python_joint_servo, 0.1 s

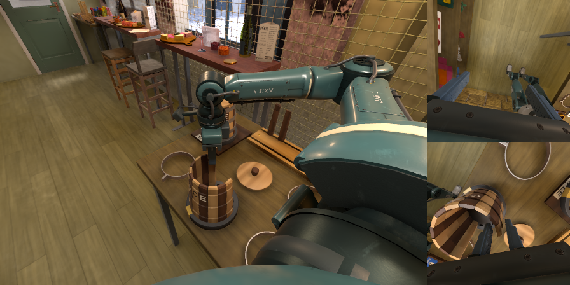R joints 89 73 -94 119 -92 86 -3, 380 -320 1030, -1 0 -100, 75 -66 0, 26. L joints -6 124 23 95 126 -100 17, 372 412 1297, 0 0 -100, 0 -100 0, 110. Torso joints 489. Base. Head -43 41. Camera 91 -57 1425, 55 -51 -66, -68 -73 0
right.servo_j([1.560, 1.277, -1.647, 2.075, -1.614, 1.503, -0.051])
right.gripper.move(0.026)
left.servo_j([-0.100, 2.165, 0.394, 1.659, 2.194, -1.746, 0.296])
left.gripper.move(0.110)
torso.move(0.489)
base.move(0.000, 0.000, 0.000)
head.move(-0.750, 0.719)

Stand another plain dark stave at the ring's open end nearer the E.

right.servo_j([1.578, 1.279, -1.631, 2.079, -1.593, 1.530, -0.051])
left.servo_j([-0.099, 2.164, 0.394, 1.659, 2.194, -1.746, 0.296])
head.move(-0.748, 0.720)
